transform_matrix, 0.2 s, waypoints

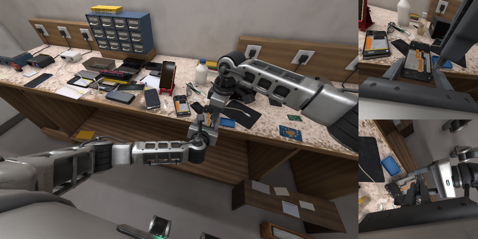R 506 -21 119, 0 0 -100, -97 26 0, 11. L 526 6 39, 92 -9 -37, -10 -99 -1, 74. Camera 116 21 508, 64 18 -75, 27 -96 0
right matrix: -0.257 -0.967 -0.004 0.506 -0.967 0.257 0.004 -0.021 -0.002 0.005 -1.000 0.119; gripper: 0.011
left matrix: 0.370 -0.101 0.923 0.526 -0.043 -0.995 -0.092 0.006 0.928 -0.006 -0.373 0.039; gripper: 0.074

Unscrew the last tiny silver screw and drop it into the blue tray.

right matrix: -0.267 -0.964 -0.006 0.506 -0.964 0.267 0.004 -0.020 -0.002 0.007 -1.000 0.119; gripper: 0.000
left matrix: 0.367 -0.101 0.925 0.525 -0.042 -0.995 -0.092 0.006 0.929 -0.005 -0.370 0.039; gripper: 0.064
